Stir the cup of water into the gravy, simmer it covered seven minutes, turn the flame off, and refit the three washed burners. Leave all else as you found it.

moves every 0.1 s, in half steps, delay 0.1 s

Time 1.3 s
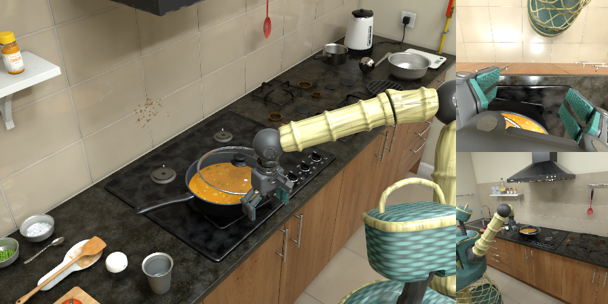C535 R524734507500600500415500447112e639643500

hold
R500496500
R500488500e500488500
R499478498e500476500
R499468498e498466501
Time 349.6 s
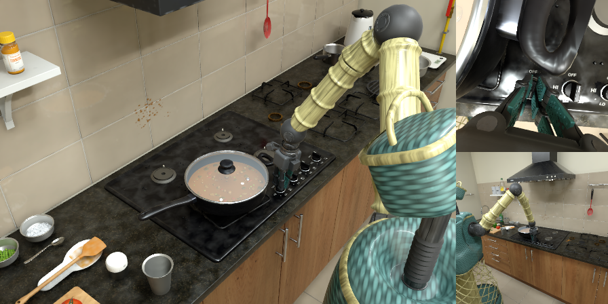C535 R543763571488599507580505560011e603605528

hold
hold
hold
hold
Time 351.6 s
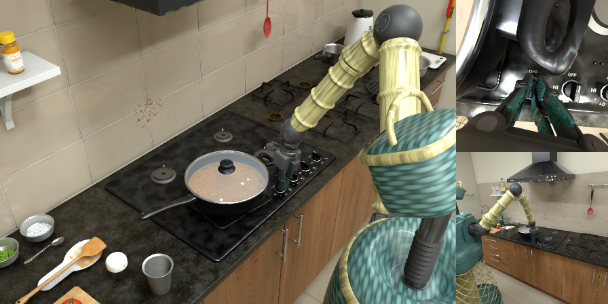C535 R543763571488599507580505560011e603605528

hold
hold
hold
hold
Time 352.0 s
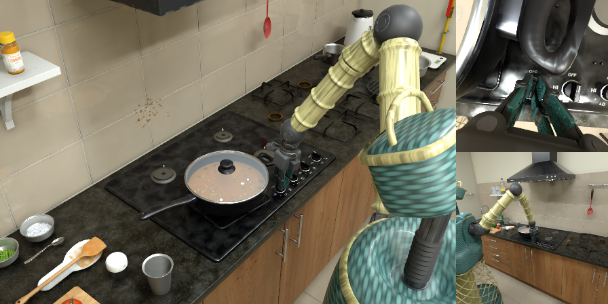C535 R543763571488599507580505560011e603605528

hold
hold
hold
hold
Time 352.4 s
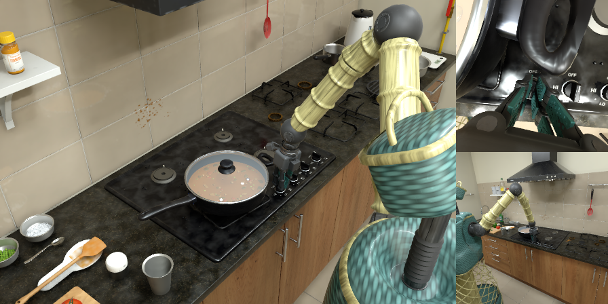C535 R543763571488599507580505560011e603605528

hold
hold
hold
hold
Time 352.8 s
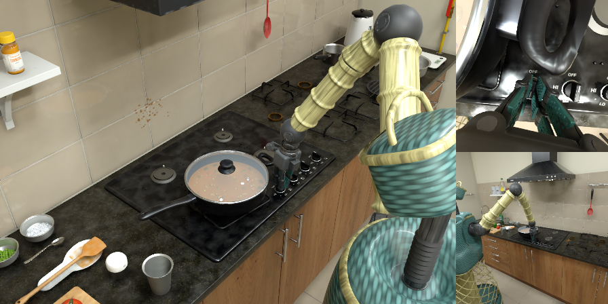C535 R543763571488599507580505560011e603605528

hold
hold
hold
hold
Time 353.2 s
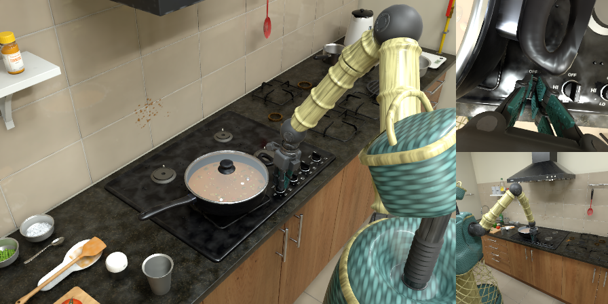C535 R543763571488599507580505560011e603605528

hold
hold
hold
hold
